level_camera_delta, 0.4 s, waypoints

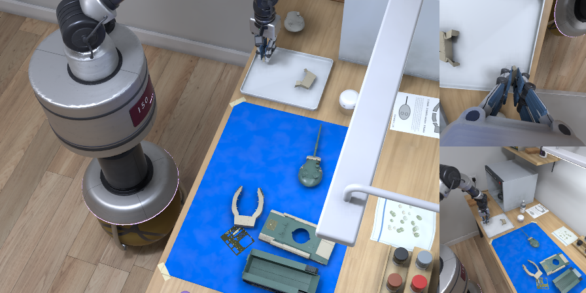R 25 1612 1432, 0 100 0, -88 0 47, 11. Camera 1657, -6 83 55, 100 8 0

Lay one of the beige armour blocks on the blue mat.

R499482494500500500498
